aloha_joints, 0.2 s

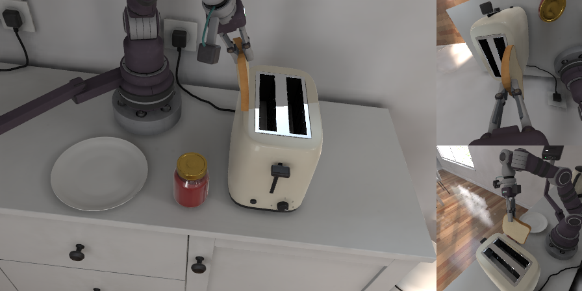R joints 27 25 38 51 49 109 -1, 262 29 316, 2 50 -87, -61 -68 -41, 7. Camera 624 -371 676, -47 48 -74, 65 76 9
[0.476, 0.444, 0.660, 0.897, 0.853, 1.899, -0.025, 0.08]

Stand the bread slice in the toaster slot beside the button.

[0.185, 0.576, 0.489, 0.648, 0.635, 1.952, 0.412, 0.09]
